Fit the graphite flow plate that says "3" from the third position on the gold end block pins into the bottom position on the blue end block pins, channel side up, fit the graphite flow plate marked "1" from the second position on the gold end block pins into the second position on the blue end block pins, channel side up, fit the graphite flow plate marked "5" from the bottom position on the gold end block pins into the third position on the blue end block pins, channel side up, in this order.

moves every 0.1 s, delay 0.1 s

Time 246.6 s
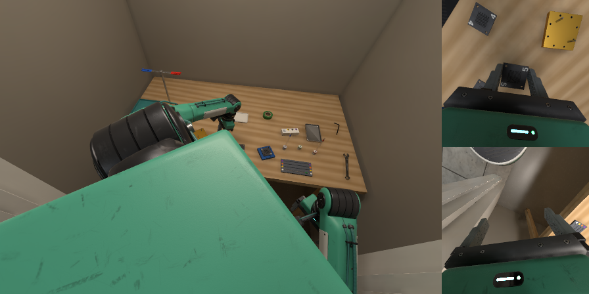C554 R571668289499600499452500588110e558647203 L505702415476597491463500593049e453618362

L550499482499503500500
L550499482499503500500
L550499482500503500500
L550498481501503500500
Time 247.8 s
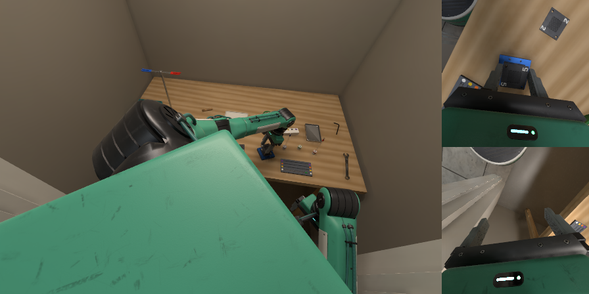C554 R570669289499600500452500588110e557647203 L559706396475596492474501597049e496625354

hold
hold
hold
hold
L499500499
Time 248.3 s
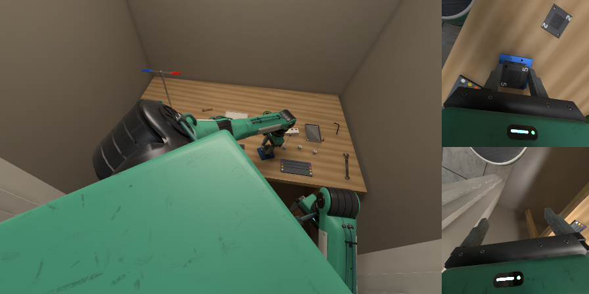C554 R571669289499600500452500588110e558647203 L560707396475597492474501597049e497625354

L499502499500500501500
L500502499
L500501498
L499501498
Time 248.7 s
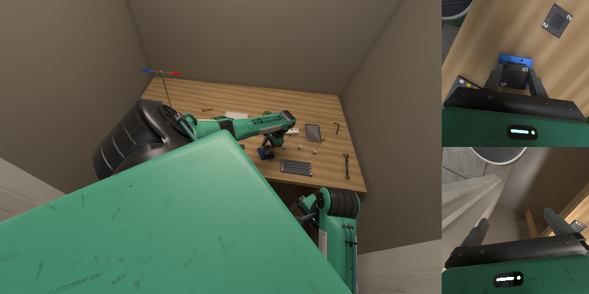C554 R571669289499600500452500588110e558647203 L560708396474596492474501597049e498625354

L499502499
L499503499
L500503499
L500505499
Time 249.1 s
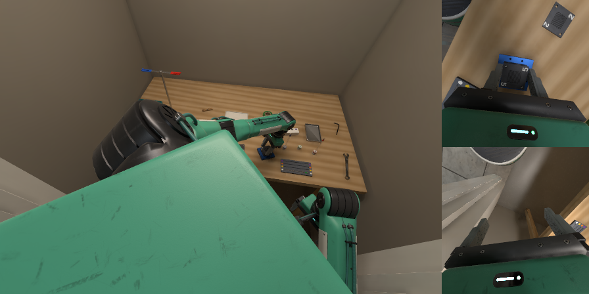C554 R571668289499600500452500588110e558647203 L560710396474596492474501597049e499625353

L499507499
L499505498
L500503498
hold
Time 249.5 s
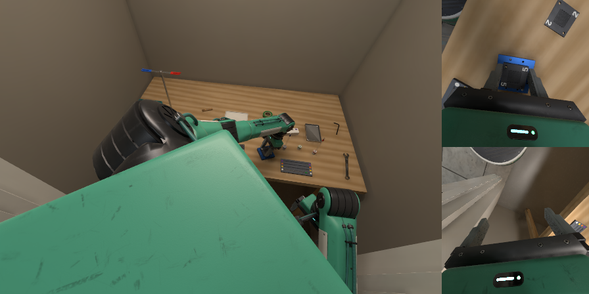C554 R571669289499600500452500588110e558647203 L559713396474596492474501597049e501625352

hold
hold
L499498499500499500515
hold
L499499499500500500500
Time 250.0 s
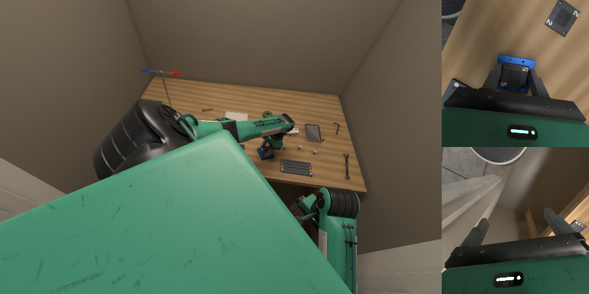C554 R571669289499600500452500588110e558647203 L560713396474596492474501596064e501625352

hold
L500495498
L499489498
L499480499
